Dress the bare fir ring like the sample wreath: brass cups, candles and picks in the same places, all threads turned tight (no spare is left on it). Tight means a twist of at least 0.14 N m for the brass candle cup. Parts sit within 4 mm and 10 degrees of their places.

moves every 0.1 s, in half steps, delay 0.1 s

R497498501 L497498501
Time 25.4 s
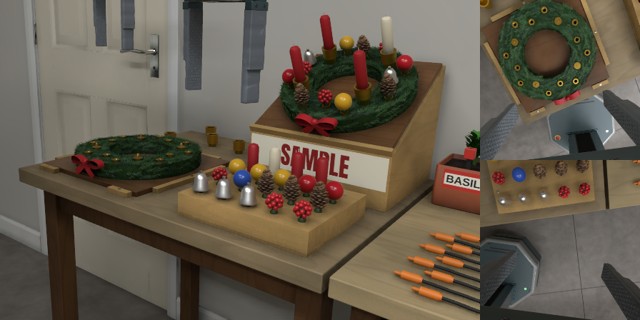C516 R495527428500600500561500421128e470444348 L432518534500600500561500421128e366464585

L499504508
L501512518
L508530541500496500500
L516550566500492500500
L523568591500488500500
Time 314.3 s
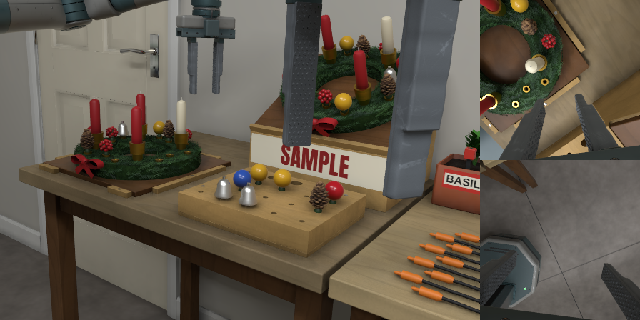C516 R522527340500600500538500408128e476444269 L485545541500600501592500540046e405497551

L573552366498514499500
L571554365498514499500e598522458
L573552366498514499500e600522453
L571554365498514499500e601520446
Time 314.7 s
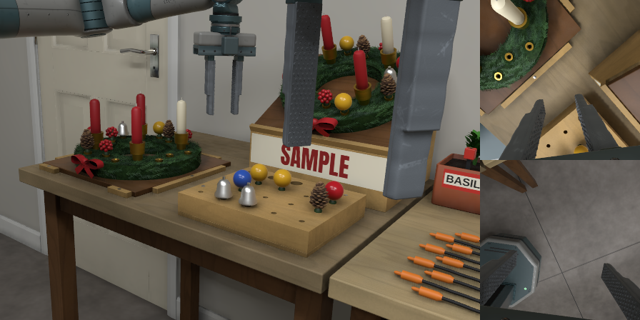C516 R522527340500600500538500408128e476444269 L497553520500600500594500533046e419501546

L571552365498514499500
L567550374500514500500
L561546387
L550536408501508498500
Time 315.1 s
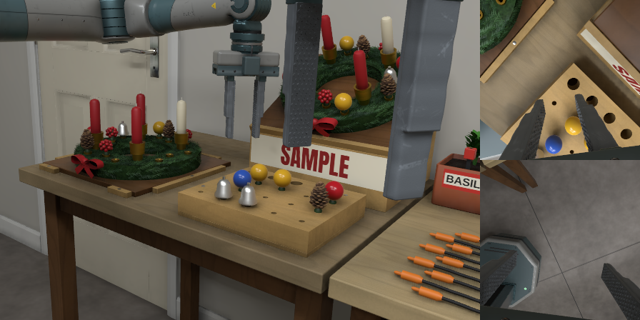C516 R522527340500600500538500408128e476444269 L508562501499600500597501526046e434504537

L535526432
L521514457499502497500
L510508478
hold
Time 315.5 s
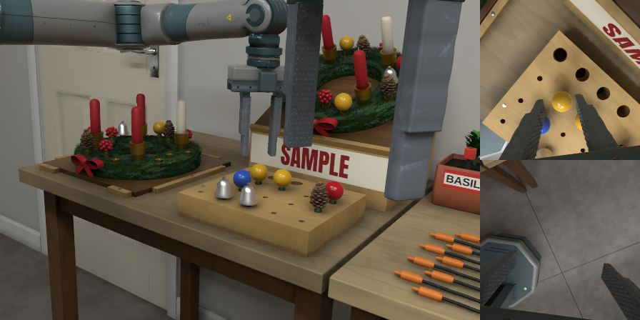C516 R522527340500600500538500408128e476444269 L514566490500600501597500524046e441506532

hold
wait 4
L497498503
hold
hold
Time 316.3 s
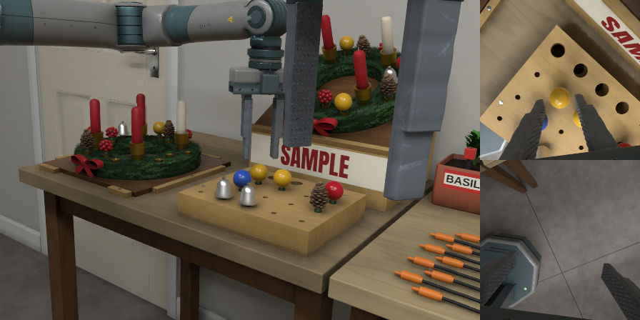C516 R522527340500600500538500408128e476444269 L514566490500600500597500524046e441506532

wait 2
L496510498
L496524498
L496542498
L497554501
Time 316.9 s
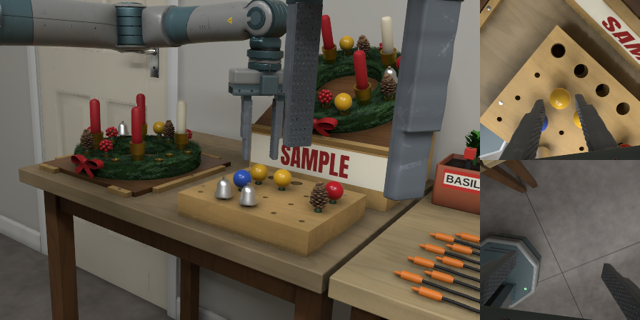C516 R522527340500600500538500408128e476444269 L514567489500600500597500524046e441507532

L497558501
L497554501
L497536501
L498518499
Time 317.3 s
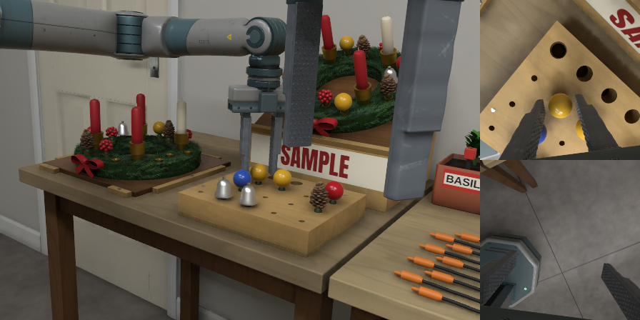C516 R522527340500600500538500408128e476444269 L514577490500600500597500524046e440512532

hold
L498502499500500500460
L497500501500500500460
L497500501500500500465
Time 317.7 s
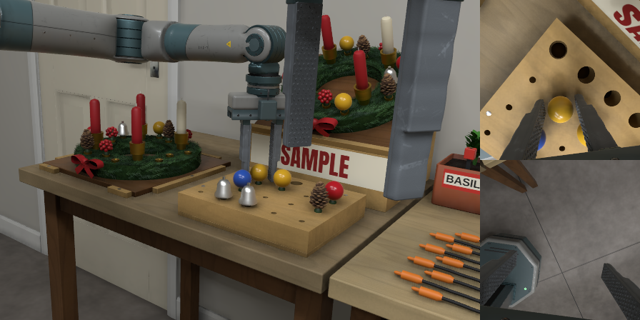C516 R522527340500600500538500408128e476444269 L514578489500600500597500524035e440513532

hold
L497498501
L497490501
L497478501
L497458501
L498440499
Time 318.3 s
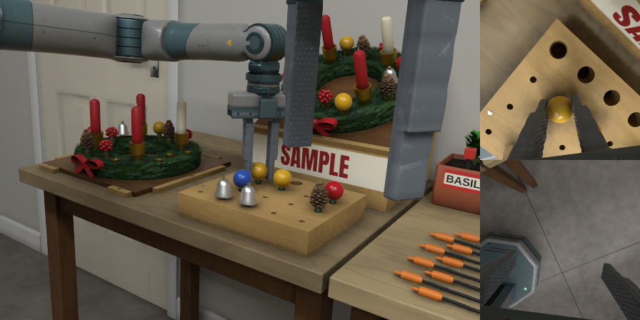C516 R522527340500600500538500408128e476444269 L514577490500600500597500524034e440512532

L498428499
L492424503
L461442513500490500500
L424464527500478500500
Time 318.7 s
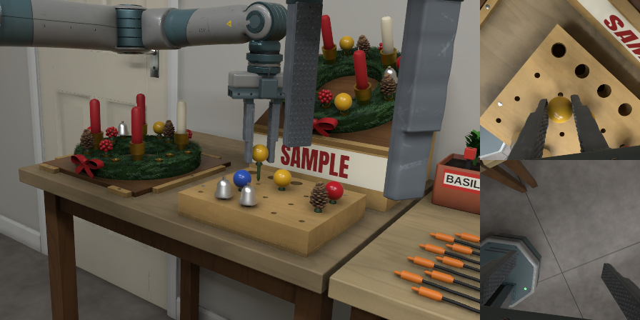C516 R522527340500600500538500408128e476444269 L514567490500600500597500524034e440507532

L389484538498464499500
L370494540497456501500
L361498536497450501500
L357498530499446502500
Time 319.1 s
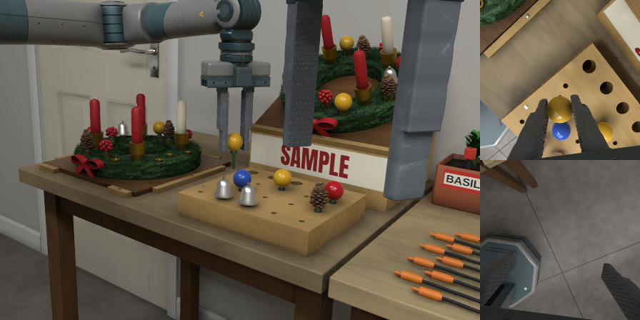C516 R522527340500600500538500408128e476444269 L496564495501600500590499544034e425506542

L354498522499444502500e385496556
L350498516499444502500
L346498510499444502500
L345500507499444502500
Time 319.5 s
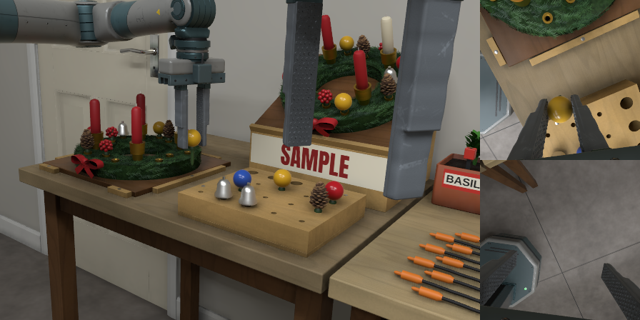C516 R522527340500600500538500408128e476444269 L477564498501600500576499565034e412506549

L347500508499444502500
L352500517498444504500
L360500538498444504500
L371498563499446502500
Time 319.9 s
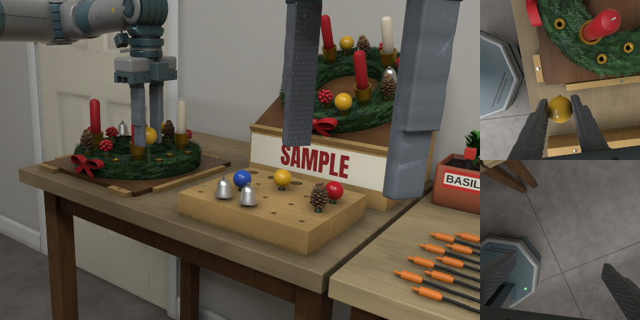C516 R522527340500600500538500408128e476444269 L454564500501600500554499584034e392505554

L389498591499452502500
L411500607499462502500
L436508599499474502500
L461514577502486501500
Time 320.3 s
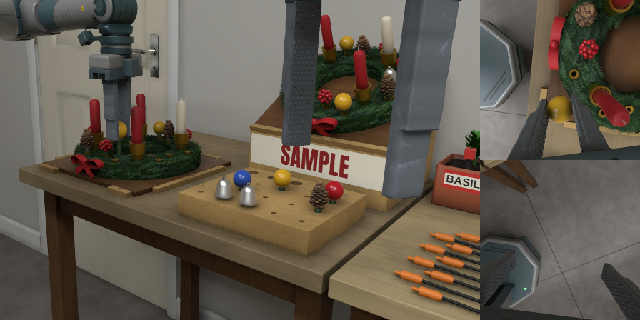C516 R521527340500600500538500408128e476444269 L438564513500600499532501595034e368504556

L479512547
hold
hold
hold
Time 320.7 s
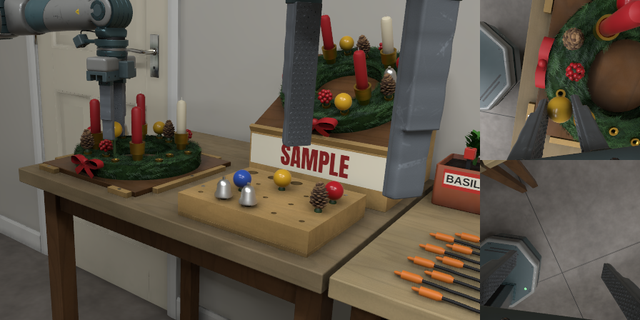C516 R522527340500600500538500408128e476443269 L434566520500600500528500596034e357504555

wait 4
L501498498
L502498496
hold
hold
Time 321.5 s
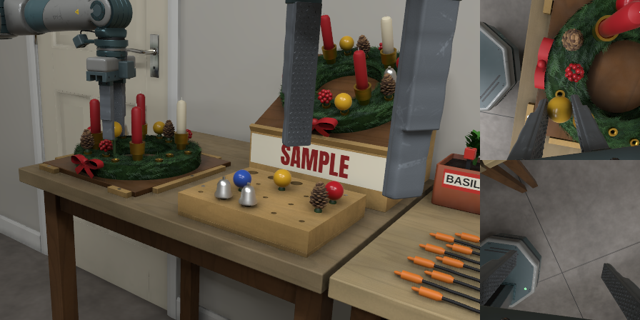C516 R522527340500600500538500408128e476443269 L434566520500600500528500596034e357504555

hold
hold
L497506501
L497516501
L497534501
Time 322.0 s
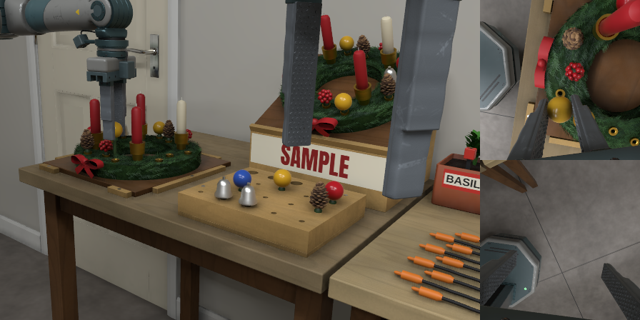C516 R522527340500600500538500408128e476443269 L434567520500600500528500596034e357504555

L497552501
L498560499
L498556499
L499540497
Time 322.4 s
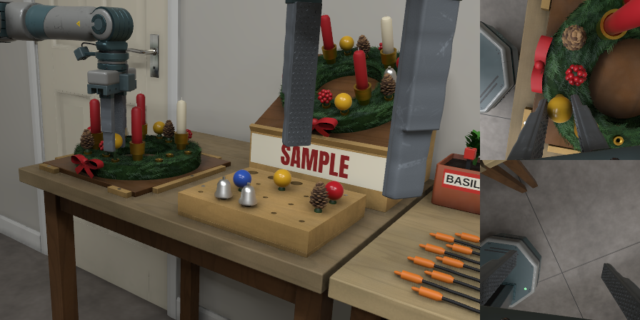C516 R522527340500600500538500408128e476443269 L434575521500600500528500596034e357506555

hold
hold
hold
hold
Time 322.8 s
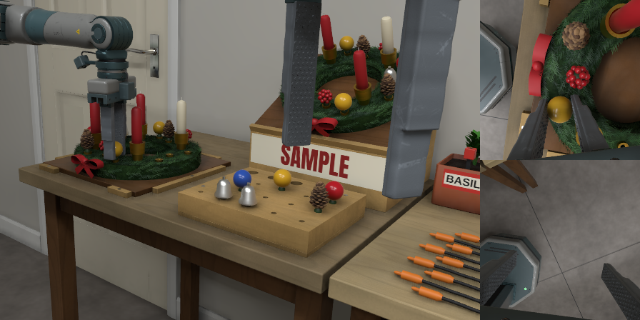C516 R522527340500600500538500408128e476443269 L434577520500600500528500596034e357507555

hold
Le503488503
hold
Re500504500 Le504478502
hold
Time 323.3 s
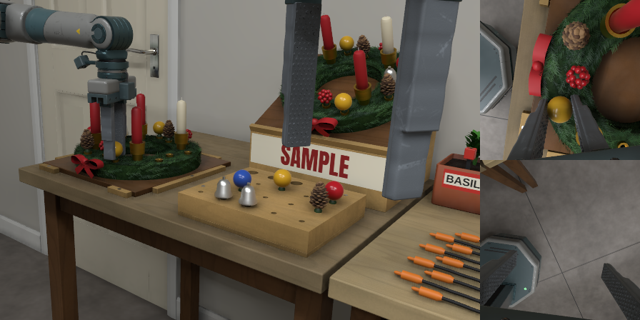C516 R522527340500600500538500408128e476444269 L434577520500600500528500596034e357506555

Re504500502 Le504476502
hold
Le503472499
Re502500501 Le504474500
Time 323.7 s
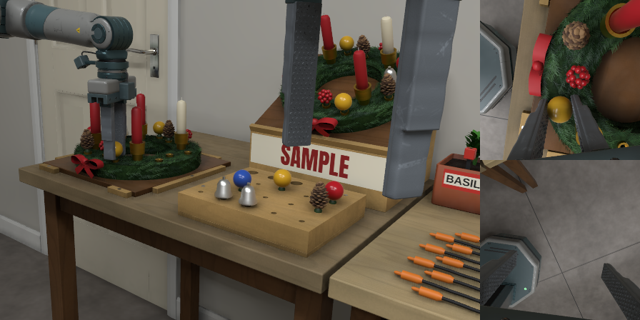C516 R522527340500600500538500408128e476444269 L434577520500600500528500596034e357502555

Le504470500
hold
Le504472500
Le509472500
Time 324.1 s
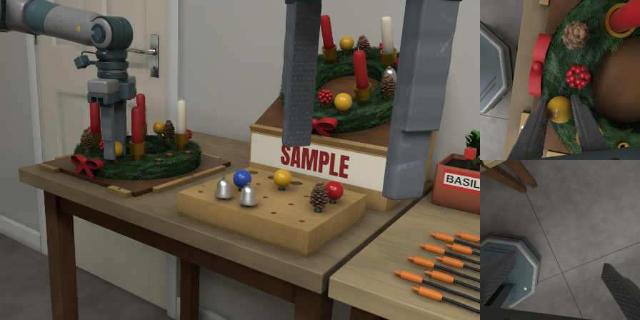C516 R522527340500600500538500408128e476444269 L434577520500600500528500596034e358498555

Le509468500
Le509468500
Le507468499
Le510468498
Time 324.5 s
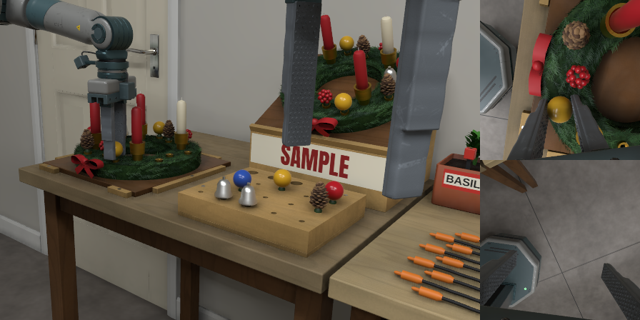C516 R522527340500600500538500408128e477444269 L434577520500600500528500596034e358494555

Le512464497
Le512460497
Le515458496
Le511462496
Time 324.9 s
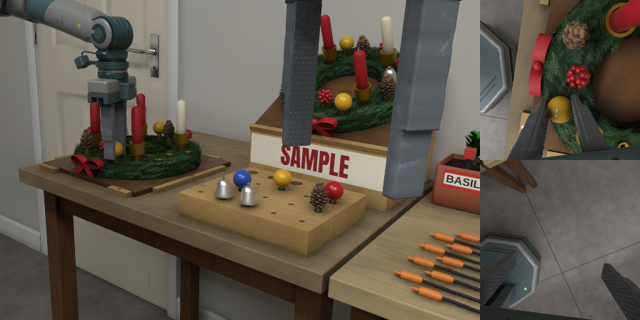C516 R522527340500600500538500408128e476444269 L434577520500600500528500596034e360489555

hold
hold
hold
hold
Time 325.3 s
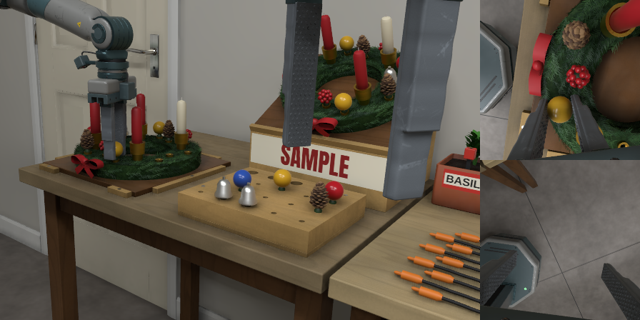C516 R522527340500600500538500408128e476444269 L434577520500600500528500596034e360485554

hold
L498504499500500500512
hold
L498502499
hold
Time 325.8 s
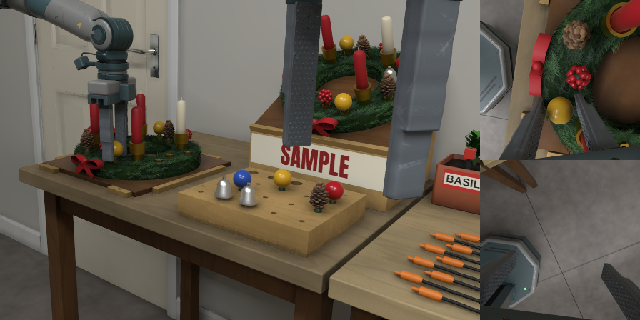C516 R522527340500600500538500408128e476444269 L434578520500600500528500596046e361485554

L496496498
L498486499
L498474499
L502448496e488508501
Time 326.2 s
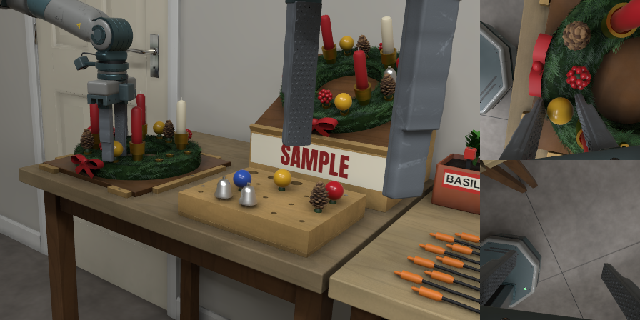C516 R522527340500600500538500408128e476444269 L434578520500600500528500596046e360485554

L502420495e487510501
L505390494e488512501
L505366494e496502500
L505350494
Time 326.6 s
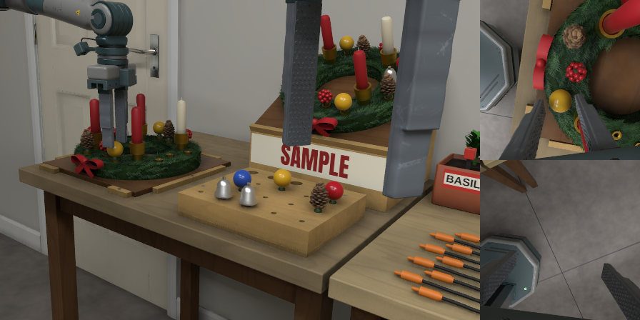C516 R522527340500600500538500408128e476444269 L435565520500600500528500596046e358487554

L507346490500502500497
L525368474500510500500
L545404454499522502500
L571454435499534502500
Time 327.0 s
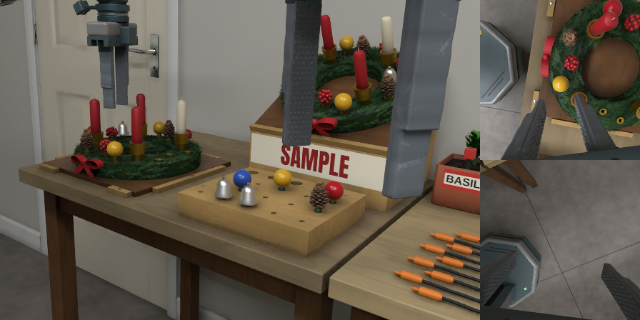C516 R521527340500600500538500408128e476444269 L437544518501600500530500595043e361480554

L588500421499546502500e627430485
L596530414500552500500
L600546409500554500500
L599550406501554498500
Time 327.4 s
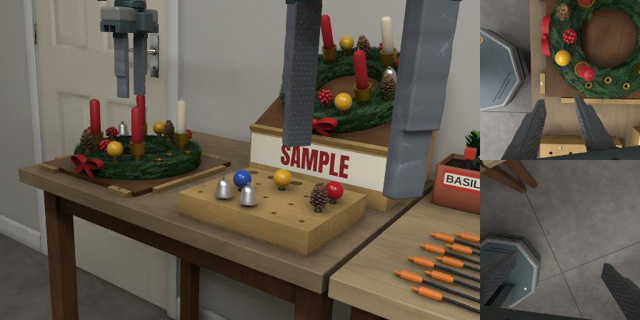C516 R522527340500600500538500408128e476444269 L448542508500600500548500588043e376472552

L602552405499556497500
L602552405499556497500e653490457
L603552406498556499500e651500451
L603552408498556499500e648504444
